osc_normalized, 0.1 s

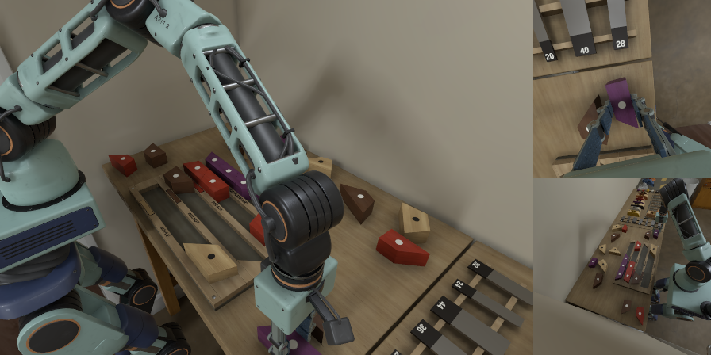R 253 -518 45, 0 1 -100, -99 -10 -1, 39. Base. Camera 75 -695 537, 50 65 -57, 78 -62 -3

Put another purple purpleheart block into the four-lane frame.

[0.003, 0.000, 0.024, 0.000, 0.000, 0.000, 0.56, 0.000, 0.000, 0.000]
